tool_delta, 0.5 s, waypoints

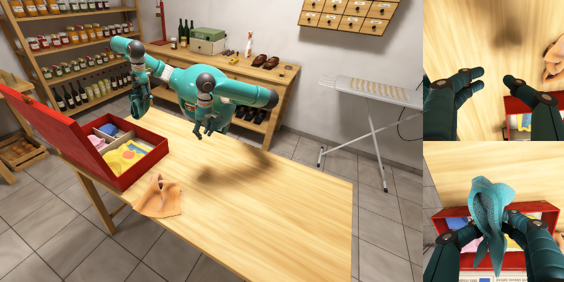R -329 484 916, -7 100 -1, 84 5 -53, 6, tips 0 -12 143, 12 10 145, -12 12 146. L -7 523 688, 0 100 1, -65 1 -76, 28, tips 0 23 145, 12 -22 147, -12 -22 147. Base. Camera 714, 3 63 78, 100 -5 0

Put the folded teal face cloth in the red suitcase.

R476492498500497501494t500514494i500490496m500487495 L500500500500500500501t500501501i500500500m500500500
